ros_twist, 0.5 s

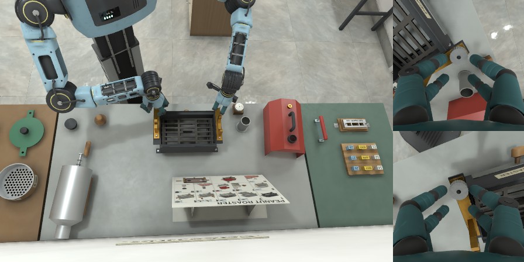R 332 -21 962, 0 0 -100, 74 67 0, 33, tips 18 -24 131, 19 24 131, -19 24 131, -19 -24 131. L 479 237 972, 0 0 -100, -45 89 0, 32, tips 18 24 131, 19 -24 131, -19 -24 131, -19 24 131. Base. Camera 803 -208 2026, -25 25 -93, 55 83 8

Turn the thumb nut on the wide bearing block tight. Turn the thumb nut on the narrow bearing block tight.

right_twist: {linear: {x: 0.006, y: 0.036, z: 0.000}, angular: {x: 0.00, y: 0.00, z: 2.09}}
right_gripper: {position: 0.033}
right_thumb: {thumb_x: 0.000, thumb_y: 0.000, thumb_z: 0.000}
right_index: {index_x: 0.000, index_y: 0.000, index_z: 0.000}
right_middle: {middle_x: 0.000, middle_y: 0.000, middle_z: 0.000}
right_ring: {ring_x: 0.000, ring_y: 0.000, ring_z: 0.000}
left_twist: {linear: {x: -0.034, y: 0.015, z: 0.001}, angular: {x: -0.02, y: 0.00, z: 2.08}}
left_gripper: {position: 0.032}
left_thumb: {thumb_x: 0.000, thumb_y: 0.000, thumb_z: 0.000}
left_index: {index_x: 0.000, index_y: 0.000, index_z: 0.000}
left_middle: {middle_x: 0.000, middle_y: 0.000, middle_z: 0.000}
left_ring: {ring_x: 0.000, ring_y: 0.000, ring_z: 0.000}
cmd_vel: {linear: {x: 0.000, y: 0.000}, angular: {z: 0.000}}
